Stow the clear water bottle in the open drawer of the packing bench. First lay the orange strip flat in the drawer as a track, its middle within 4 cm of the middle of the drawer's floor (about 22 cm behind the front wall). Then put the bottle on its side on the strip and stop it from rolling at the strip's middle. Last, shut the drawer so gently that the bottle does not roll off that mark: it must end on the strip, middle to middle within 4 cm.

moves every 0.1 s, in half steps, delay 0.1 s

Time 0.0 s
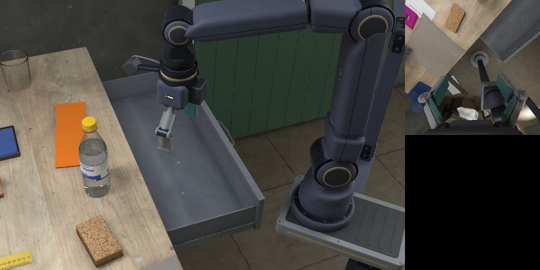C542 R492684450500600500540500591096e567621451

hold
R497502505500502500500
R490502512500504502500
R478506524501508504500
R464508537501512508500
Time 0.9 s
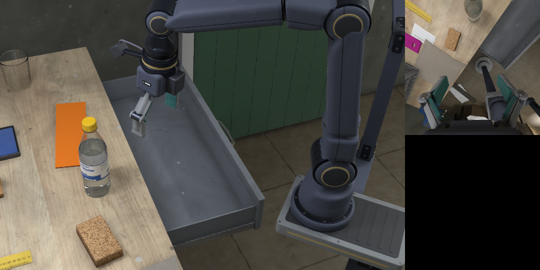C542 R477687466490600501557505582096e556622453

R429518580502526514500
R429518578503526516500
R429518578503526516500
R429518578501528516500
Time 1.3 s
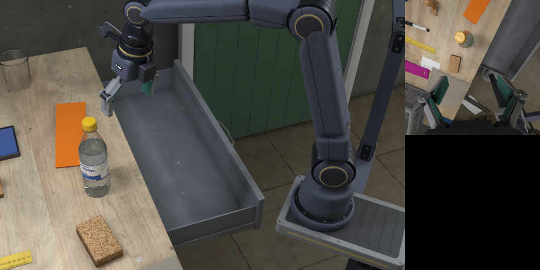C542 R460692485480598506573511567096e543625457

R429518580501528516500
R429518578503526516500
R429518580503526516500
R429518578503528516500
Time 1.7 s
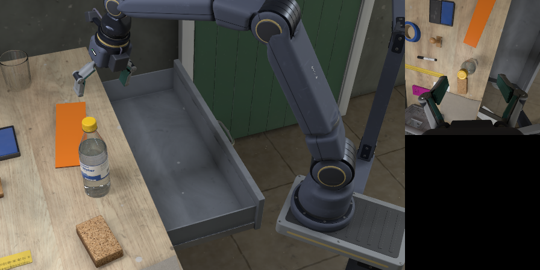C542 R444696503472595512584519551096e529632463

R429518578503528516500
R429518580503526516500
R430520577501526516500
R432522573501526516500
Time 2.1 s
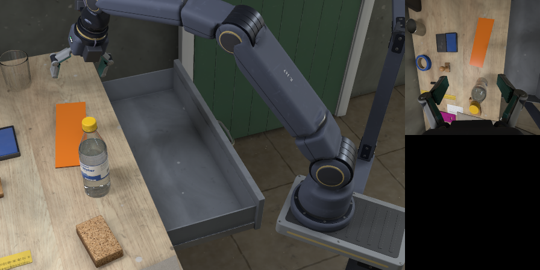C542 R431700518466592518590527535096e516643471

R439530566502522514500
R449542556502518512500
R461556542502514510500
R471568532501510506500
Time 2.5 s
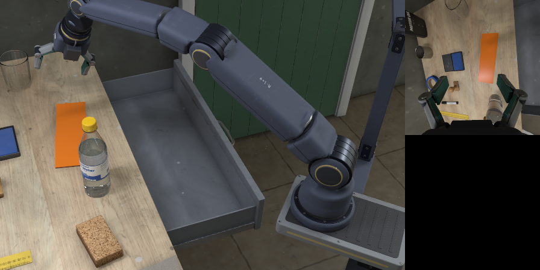C542 R419711531461589524592534522096e506657478

R479578520501506504500
R484584515501504504500
R488586512501504504500
R488586512500504502500
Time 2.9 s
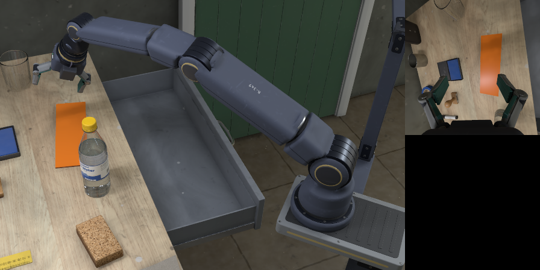C542 R416729535460588526592536518096e502666481

R488586512500504502500
R488584512501504504500
R490574512
R492560510500502502500
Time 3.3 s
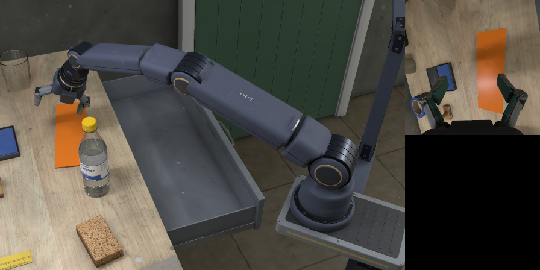C542 R414745537460587527591537516096e498677483

R495544505
R496528503
R496514503
R498506502500502500500
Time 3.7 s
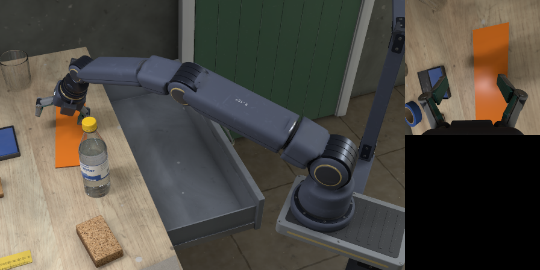C542 R413752538459587527591537516096e497682484

hold
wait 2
R500502498
R498506498
R498510498
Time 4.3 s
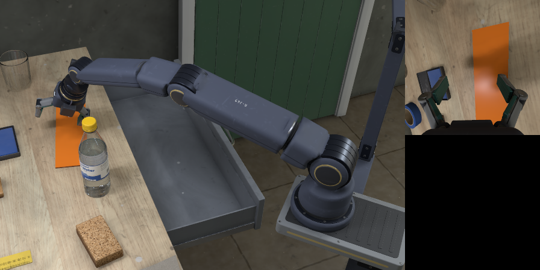C542 R413753538460587528591537515096e497683484

R498510498
R498512498
R498512498
R500512500
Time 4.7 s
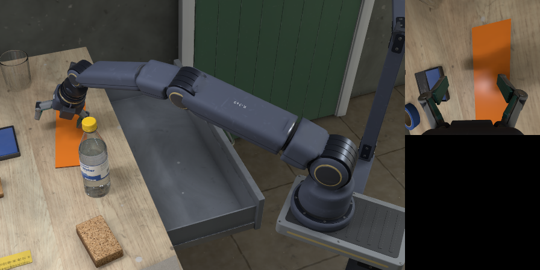C542 R412756538460587528592537515096e496685484

R500510500
R500510500
R500510500
R500500500
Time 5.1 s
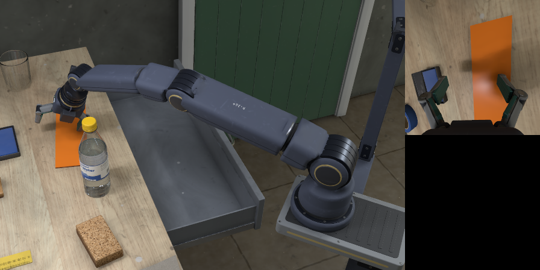C542 R412757538460587528592537515096e496686484

hold
hold
hold
hold
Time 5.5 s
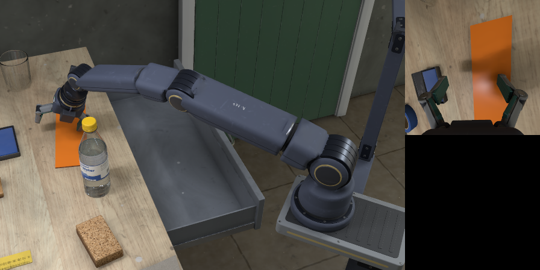C542 R412757538460587528592537515096e496686484

hold
R500502500
R502502502502498500500
R506504501
R513502502
R525502504
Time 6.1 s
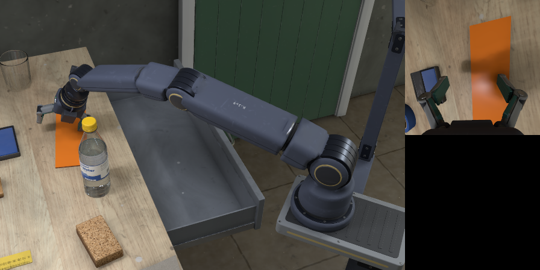C542 R413757538460587528591537516096e496684484

R536500508
R542500509
R544500506
R544502506
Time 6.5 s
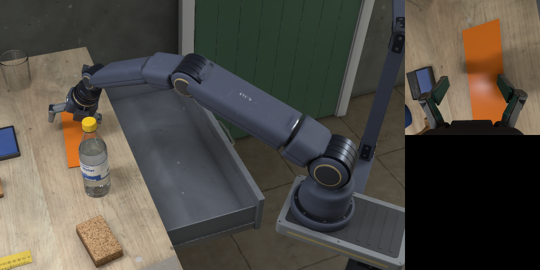C542 R423757539459587528591537516096e500674485

R540502507
R527500503
R517498503
R511490502
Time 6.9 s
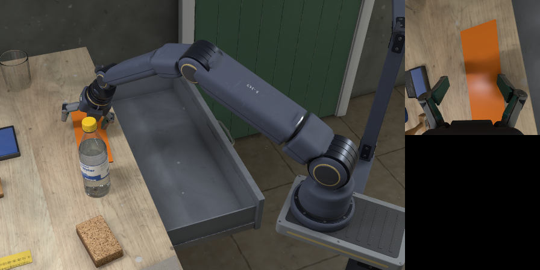C542 R429757540460587528591537516096e503669486

R506484501499500496500
R508490497497500482500
R515502495494498468500
R522512496493498463500
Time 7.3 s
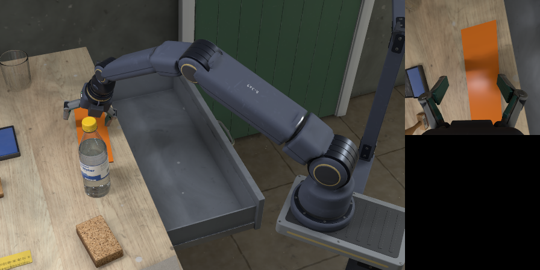C542 R431755540471592526595526516096e501670484

R523516494493498461500
R521514494494498465500
R515512495495498474500
R508508499498500486500
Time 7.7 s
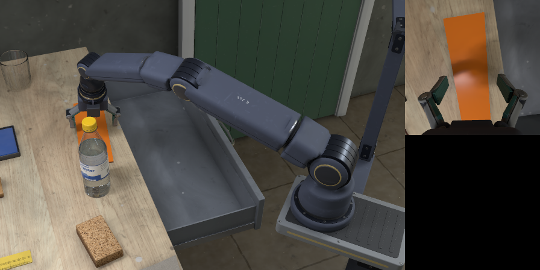C542 R436759539496598521599501517096e498682485

hold
hold
hold
R498502500500498500500
R496506499500496500500
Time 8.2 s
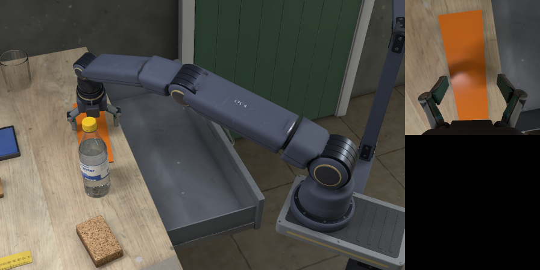C542 R436759539497598521599500517096e497684486

R493508497500494500500
R493508497500492500500
R493508497500492500500
R494508499
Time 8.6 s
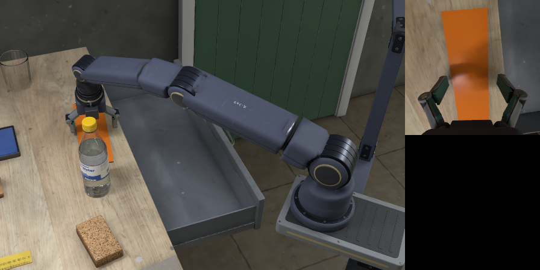C542 R434761538496598521597500522096e497686486

R496510499500498500500
R498512500
R498512500
R500510500
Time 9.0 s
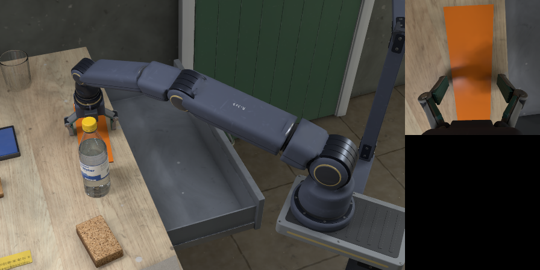C542 R434763538496598521597499523096e497689487

R500510500
R500512500
R500500500
hold
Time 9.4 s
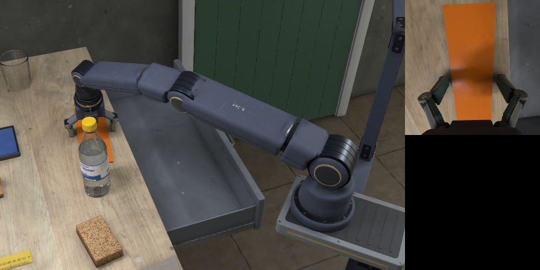C542 R434764538495598521597500523096e497689487

hold
hold
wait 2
R502494498
R502488498500500500478
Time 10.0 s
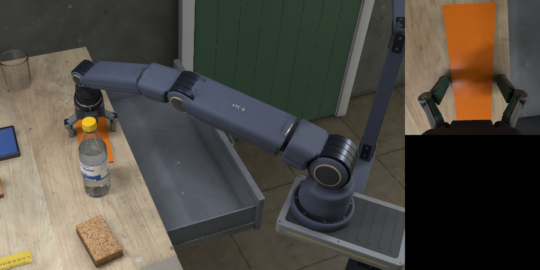C542 R434763538495598521597500523096e497688486

R500490498
hold
hold
hold
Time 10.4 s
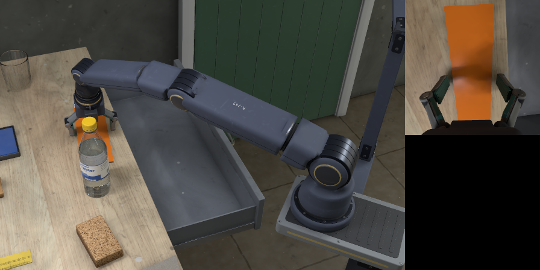C542 R434762538495598521597500523083e497687486

hold
hold
hold
R500498500
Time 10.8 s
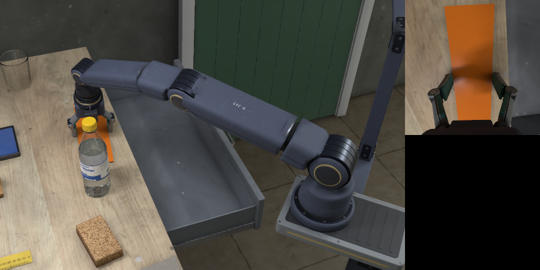C542 R434762538495598521597500523080e497687486

R500490500500500500490
R500480500
R500466500
R500454500
R500460500
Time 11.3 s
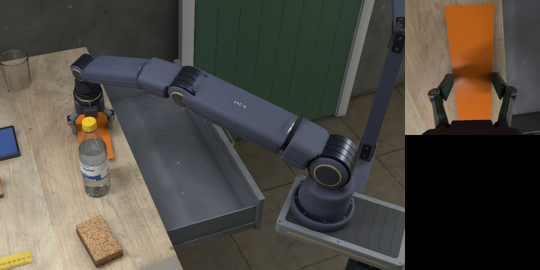C542 R434756538495598521597500523080e497683486

R500474500
R500486500
hold
hold
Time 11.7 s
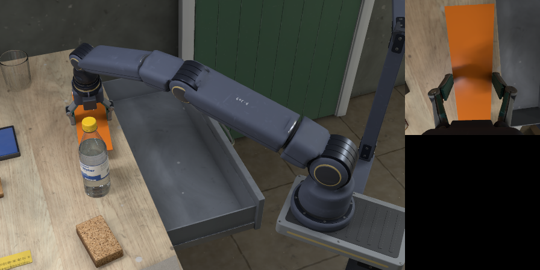C542 R434751537495598521597500523079e498681486

hold
R507500503500494500500
R517498505500484498500
R530496509498472498500
R543498513497464496500
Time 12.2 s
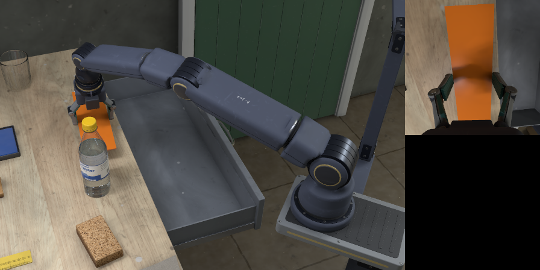C542 R437751539494598519594499535079e500676486

R554498517497454494500
R560496520497448494500
R562496519497446494500
R562498519497444492500
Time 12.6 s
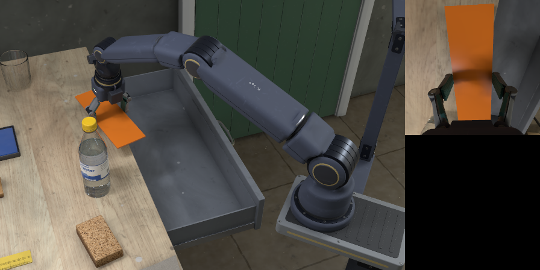C542 R448751542491598515577497563079e508665491

R564498519497444492500
R564496519497444494500
R562496519497444494500
R562496519497446492500
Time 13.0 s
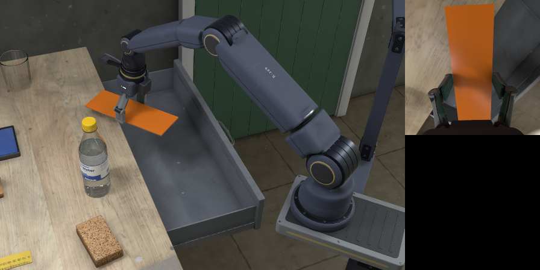C542 R463750546490599509543496590079e518658498

R564498519497446492500
R565498521497444494500
R563498521495444495500
R562500519497446492500
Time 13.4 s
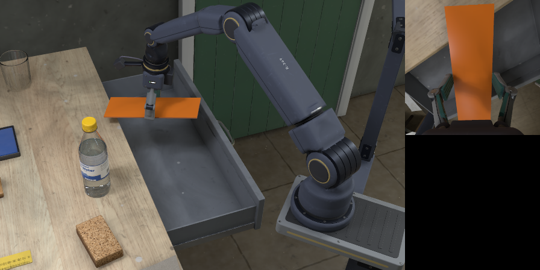C542 R478750551493600502497498600079e528656504

R554510517499452492500
R541526511498460490500
R523550506501472486500
R506570501503484485500
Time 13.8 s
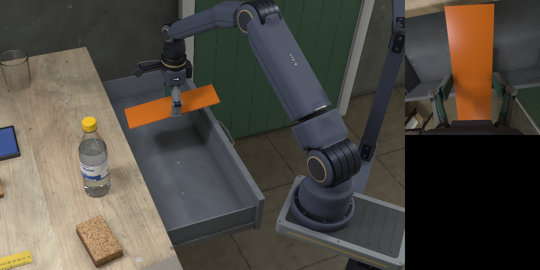C542 R487754554499600500468500595079e530659508

R489580494504494489500
R474584490503498493500
R461580485500500502500
R452574482498502511500
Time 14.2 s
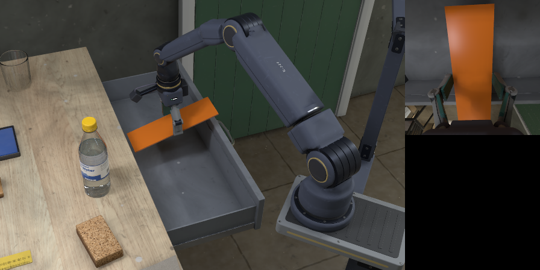C542 R484772553506600501463501593079e522672510

R446568479495500517500
R446564479493500519500
R450560482492500524500
R456554483492500524500
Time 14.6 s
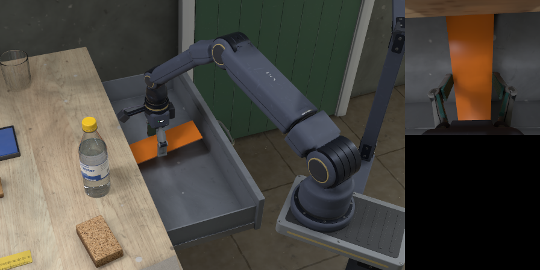C542 R472787548494600497464501593079e520684513

R465548488493502519500
R476540492495502515500
R487528496
R494518499
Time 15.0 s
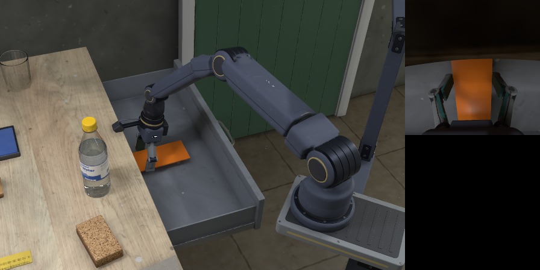C542 R466798546482598492464501593079e521693516

R498512498500500502500
R500508498
hold
hold
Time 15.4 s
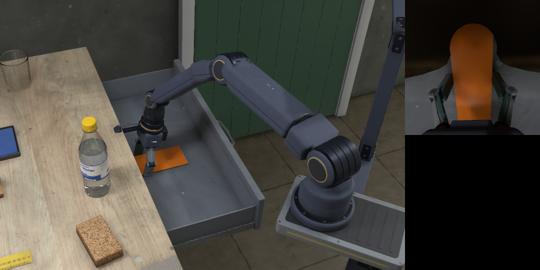C542 R465800545481598493464500593079e521694516

R500500500500500500517
hold
hold
hold
hold
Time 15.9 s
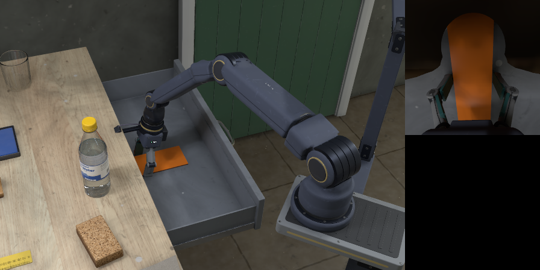C542 R465800545481598493464500593088e521694516

hold
hold
hold
R504492501
R507482503
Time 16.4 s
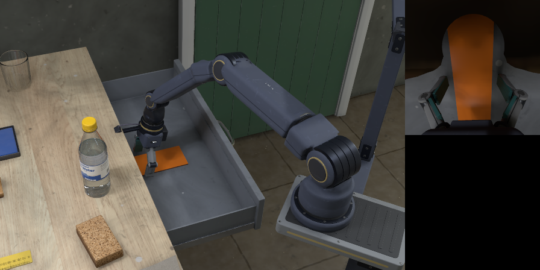C542 R465799545481598493464500593096e521694516

R511470504498502498500
R517456503493506495500
R520444498488514492500
R522436496484522489500
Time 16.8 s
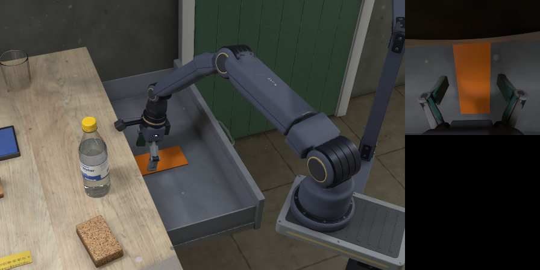C542 R468792546482598490467504594096e523686516

R523434492476530482500
R524434488469538477500
R522436484467542475500
R521438482465546474500
